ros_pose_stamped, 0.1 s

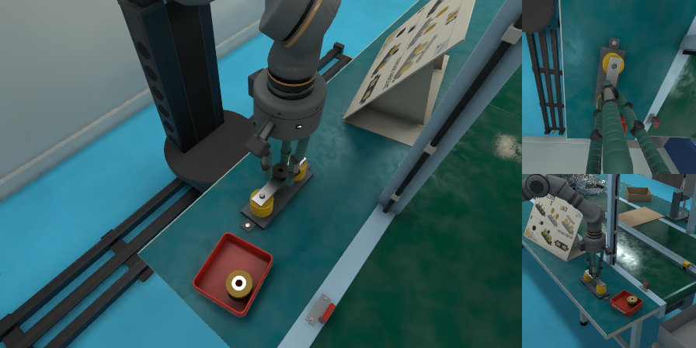R 560 -283 835, 0 0 -100, 61 79 0, 33. Camera 742 -566 1299, -36 45 -82, 77 64 1
pose: {position: {x: 0.5601, y: -0.2825, z: 0.8350}, orientation: {x: 0.321, y: 0.947, z: -0.001, w: 0.001}}
gripper: {position: 0.0326}

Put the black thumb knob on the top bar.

pose: {position: {x: 0.5591, y: -0.2823, z: 0.8345}, orientation: {x: 0.296, y: 0.955, z: -0.001, w: 0.001}}
gripper: {position: 0.0438}
